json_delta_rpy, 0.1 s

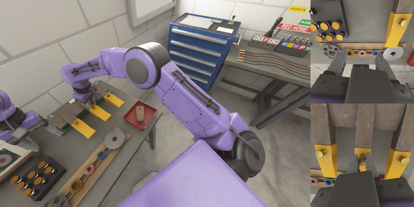R 612 27 945, 14 12 -98, 62 -78 0, 18. L 477 209 1001, -14 -3 -99, 21 -98 0, 68. Base. Camera 112 -42 1431, 50 -35 -79, -57 -82 0

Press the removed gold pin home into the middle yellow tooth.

{"right": {"position": {"x": -0.2, "y": 0.0, "z": -5.4}, "grip": 0.00}}
